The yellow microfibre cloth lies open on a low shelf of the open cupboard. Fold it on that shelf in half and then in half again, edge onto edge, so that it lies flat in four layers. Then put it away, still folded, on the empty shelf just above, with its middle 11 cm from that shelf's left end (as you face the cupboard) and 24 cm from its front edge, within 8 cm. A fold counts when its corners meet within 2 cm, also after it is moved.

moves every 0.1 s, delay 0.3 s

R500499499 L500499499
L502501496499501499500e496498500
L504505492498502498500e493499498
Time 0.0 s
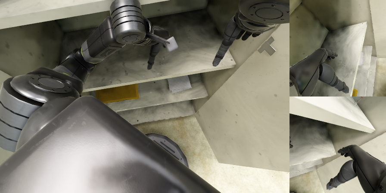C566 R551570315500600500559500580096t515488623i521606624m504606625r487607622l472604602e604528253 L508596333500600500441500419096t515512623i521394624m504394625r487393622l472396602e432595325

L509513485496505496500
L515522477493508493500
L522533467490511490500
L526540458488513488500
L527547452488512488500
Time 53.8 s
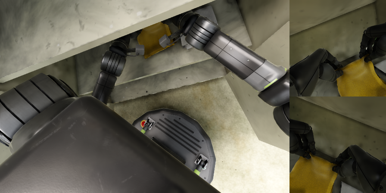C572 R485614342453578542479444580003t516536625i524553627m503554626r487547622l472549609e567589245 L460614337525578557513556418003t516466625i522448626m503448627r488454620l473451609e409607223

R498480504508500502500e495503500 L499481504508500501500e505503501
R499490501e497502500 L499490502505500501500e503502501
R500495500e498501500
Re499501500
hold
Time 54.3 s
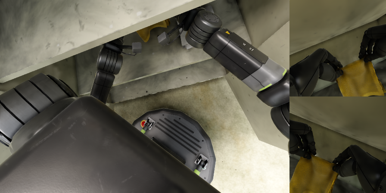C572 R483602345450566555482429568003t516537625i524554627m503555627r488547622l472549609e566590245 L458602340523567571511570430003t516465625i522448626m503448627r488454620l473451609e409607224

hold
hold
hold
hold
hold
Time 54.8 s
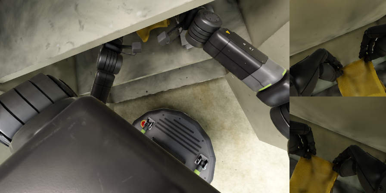C572 R483601345450566555482429568003t516537625i524554627m503555627r488547622l472549609e566590245 L458601340523566571511571430003t516465625i522448626m503448627r488454620l473451609e409607224

hold
hold
hold
hold
hold
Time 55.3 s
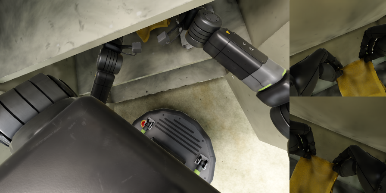C572 R483602345450566555482429568003t516537625i524554627m503555627r488547622l472549609e566590245 L458601340523566571511571430003t516465625i522448626m503448627r488454620l473451609e409607224

hold
hold
hold
hold
hold
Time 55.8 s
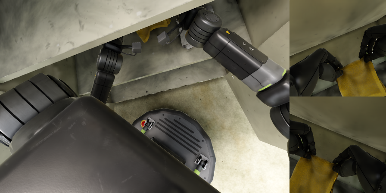C572 R483602345450566555482429568003t516537625i524554627m503555627r488547622l472549609e566590245 L458601340523566571511571430003t516465625i522448626m503448627r488454620l473451609e409607224

hold
hold
hold
hold
hold
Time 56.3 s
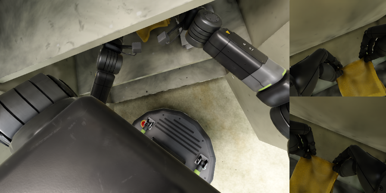C572 R483602345450566555482429568003t516537625i524554627m503555627r488547622l472549609e566590245 L458601340523566571511571430003t516465625i522448626m503448627r488454620l473451609e409607224

hold
hold
hold
Le495498504
Le484493510
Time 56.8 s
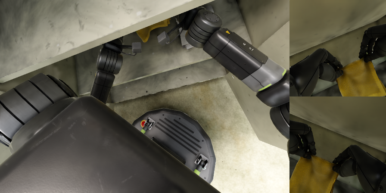C572 R483602345450566555482429568003t516537625i524554627m503555627r488547622l472549609e566590245 L458601340523566571511571430003t516465625i522448626m503448627r488454620l473451609e409607224

Le474489515
Le470486519
Le470484521
Le471482523
Le471480525
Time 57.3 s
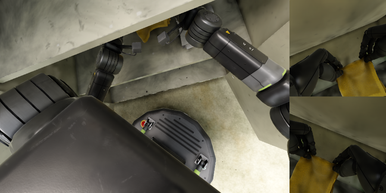C572 R483601345450566555482429568003t516537625i524554627m503555627r488547622l472549609e566590245 L458601340523567571511571430003t516465625i522448626m503448627r488454620l473451609e401603228

R500498501 L500499500e475481526
R499498506 L499499506e484488522
R497498513e492491510 L497499513
R495498522e486486516 L495498522
R494500526e480486517 L495500526
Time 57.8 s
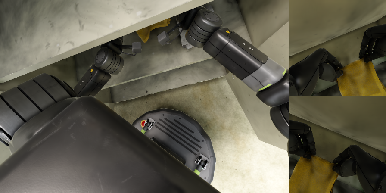C572 R483601346450566555482429568003t516537625i524554627m503555627r488547622l472549609e565590246 L458602341523566571511571430003t516465625i522448626m503448627r488454620l473451609e389595239

R496507521e480494511 L496507520
R499514509e484505501 L498514509
R502521494e491516490 L501521493
R503522483e498522482 L504522483
R505519474e507524477 L506519473
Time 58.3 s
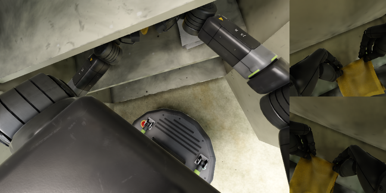C572 R481605356450567555482429568003t516537625i524554627m503555627r488547622l472549609e558586251 L456605350523567571511571430003t516465625i522448626m503448627r488454620l473451609e389595246

R506513469e513522476 L506513468
R508509465e518519474 L507508465
R507507464e516518473 L507506465
R507508464e515518472 L507507465
R507509466e512517471 L507509465e511495465
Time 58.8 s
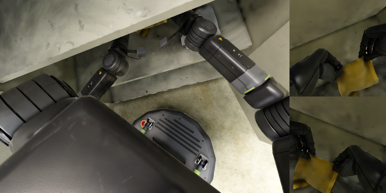C572 R484613344450566556482429568003t516537625i524554627m503555627r488547622l472549609e562597240 L459613339523566571511571430003t516465625i522448626m503448627r488454620l473451609e394599231

R507512466e510517470 L508513466e508492469
R507514467e507516469 L507515467e509492471
R507517468e505516468 L507517468e510491472
R507518469501500500500e503516467 L507518468e506491477
R506519469 L507519469e499490487
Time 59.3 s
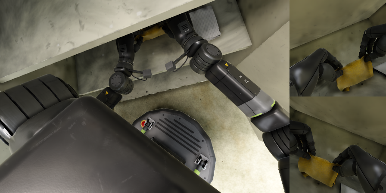C572 R487619328450566555482429568003t516537625i524554627m503555627r488547622l472549609e568605226 L462619322523566571511571430003t516465625i522448626m503448627r488454620l473451609e399596214

R506520469502500501500 L506520469502500500500e492491496
R506520469503500501500 L506520470503500500500e493494500
R506522469504500501500 L506522469504500501500
R506521470505500501500 L506522470505500501500
R506522470505500502500 L506522470505500501500
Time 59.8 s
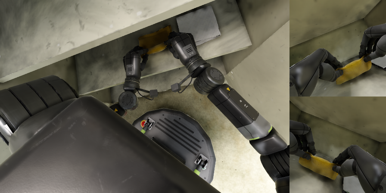C572 R490628313450565557483428567003t516537625i524554627m503555627r488547622l472549609e567613208 L465629308523565572511572432002t516465625i522448626m503448627r488454620l473451609e399591208

R506523470505500502500 L506521471505500500500
R506520472505500501500 L506519473505500500500
R504515479504500501500 L505515479
R503510486 L503510487502500501500
L501504494
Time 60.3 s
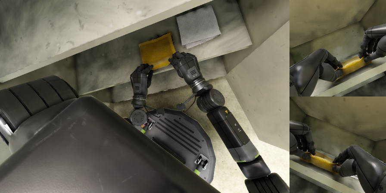C572 R493639299448559562484422561003t516537625i524554627m503555627r487547622l472549609e557619187 L468639294522559577511578438002t516465624i522448626m503448627r488454620l473451609e400592207

hold
L500500499
hold
R500499499
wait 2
R500499498t502530487i495481492m501490495r500501500l500501501 L500500498t502471488i497519492m502511494r500501499l499499500
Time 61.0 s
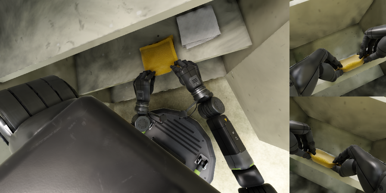C572 R494642296448558563485421559003t516537625i524554627m503555627r487547622l472549609e555619183 L469641290522558579510579439002t517465625i522448626m503448627r488453621l473451609e401593207

R500499497t500515494i497493497m501500498r499510501l498510502 L500500496t500485494i498506497m501500497r499491501l497490502
Rt499491499i497512500m500515499r499525502l498523502 Lt499507499i500485500m500485499r499479502l497478502
Rt499478500i497524500m500523499r500527501l501529500 Lt499520500i500479500m500475499r499470501l501472500
Rt500475500i498523499m500521499r501517499 Lt499522500i500475499m500478498r501476499
Ri498517498r501510498 Li500482498m500486498
Rt500494499i498506498m500503499r500506498l501504499 Lt500506500i500492499m500495499l501495499
Lt500501500r500499500
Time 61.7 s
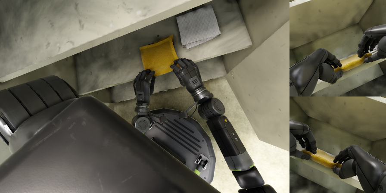C572 R494642295448558563485421559032t515524625i523570627m504573626r487572624l471575611e555619182 L469642289522558578510579439031t515476624i521432627m504429626r487428623l471426611e401592207

Rt500501500i500499500m500499500r500502500 Lt500499500
R499500500t500507500i500495500m500495500r500495500l500497500 L500501501t500492500i500505500m500504500r500504501l500503500
R499503502t500506500r500495500l500496500 L500503502t500494500r500505500
R499504502t500505500i500495500m500495500r500495500l500496500 L500503503501500500500t500495500i500505500m500504500r500505500l500504500
R500502501t500504500i500496500m500496500r500495500l500496500 Lt500496500i500505500m500504500r500505500l500503500
